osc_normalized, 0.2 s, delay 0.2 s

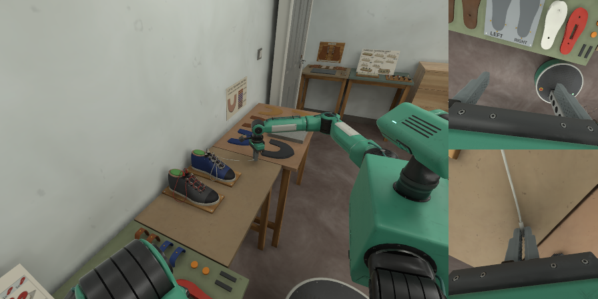R 609 -487 32, 1 1 -100, 69 -73 0, 6. L 455 532 368, 0 0 -100, 0 -100 0, 110. Base. Camera 314 599 817, 35 -76 -54, -91 -41 -2

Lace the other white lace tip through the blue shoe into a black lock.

[0.049, 0.049, -0.044, 0.000, 0.000, 0.000, 0.99, 0.005, 0.002, -0.003, 0.000, 0.000, 0.000, -1.00, 0.000, 0.000, 0.000]
